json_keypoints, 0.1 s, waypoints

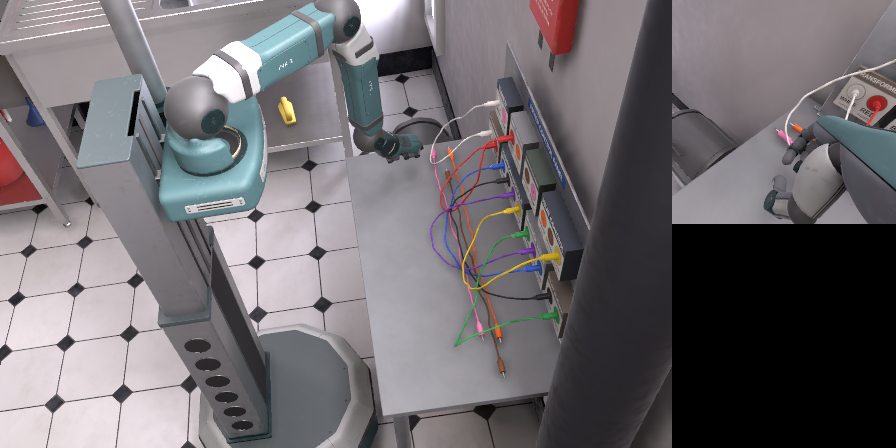R 459 332 41, -10 31 -95, 98 22 -3, 8, tips 18 30 107, 18 63 108, 6 43 74. Camera 326 -975 1359, -4 64 -76, 99 -9 -13
{"arm": {"points": [470.8, 295.1, 154.3, 445.4, 329.1, 41.2, 473.2, 335.3, 40.4], "thumb": [17.5, 30.0, 106.6], "index": [17.9, 63.5, 108.1], "middle": [6.3, 43.5, 74.2]}}

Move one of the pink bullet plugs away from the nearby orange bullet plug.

{"arm": {"points": [470.2, 320.6, 146.8, 446.2, 348.3, 31.7, 473.6, 357.2, 31.7], "thumb": [17.6, 30.0, 106.6], "index": [17.6, 64.0, 108.3], "middle": [6.3, 43.5, 74.3]}}
